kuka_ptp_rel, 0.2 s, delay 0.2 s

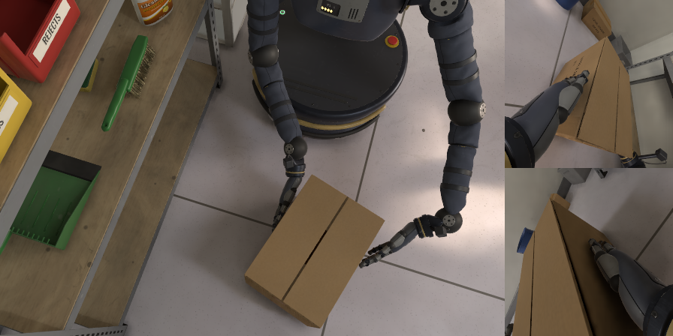R joints 13 -4 -38 67 -39 -25 159, 589 78 205, 58 79 -20, 63 -60 -49, 30, tips 55 104 74, 27 144 96, 5 154 101, -18 145 97, -40 123 85. L joints 27 36 -25 51 118 -61 12, 585 260 274, -7 -99 -12, -88 1 48, 28, tips 56 -104 74, 26 -140 101, 4 -153 102, -18 -145 97, -39 -120 88. Torso joints 173. Camera 908 12 1542, -30 -10 -95, -31 95 0

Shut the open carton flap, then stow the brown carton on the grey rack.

R: PTP_REL {A1 1.37, A2 -0.44, A3 -1.53, A4 -1.60, A5 -0.82, A6 -0.56, A7 2.39}
R: GRIP(29.4)
R: SET_thumb({thumb_x -1.0, thumb_y 0.3, thumb_z -0.5})
R: SET_middle({middle_x -1.0, middle_y 0.0, middle_z 0.3})
L: PTP_REL {A1 -0.97, A2 0.11, A3 -0.27, A4 2.26, A5 -0.37, A6 1.42, A7 1.15}
L: GRIP(18.0)
L: SET_index({index_x -0.1, index_y -0.9, index_z -1.8})
